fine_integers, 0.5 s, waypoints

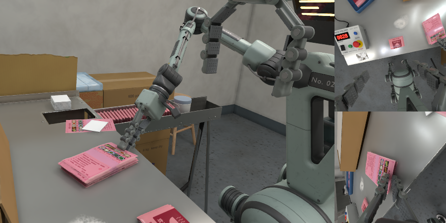R 587 -283 776, 68 22 -70, -67 -22 -71, 9. L 593 67 1040, 0 0 -100, 0 -100 0, 116. Camera 891 308 1121, -56 -76 -34, -82 56 9
58693,-28260,77588,-19715,14315,-5966,944,59324,6735,104048,31406,2,6,11600

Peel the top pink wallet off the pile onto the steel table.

58319,-28378,77833,-17634,12735,-7448,972,59330,6732,104042,31411,1,6,11600
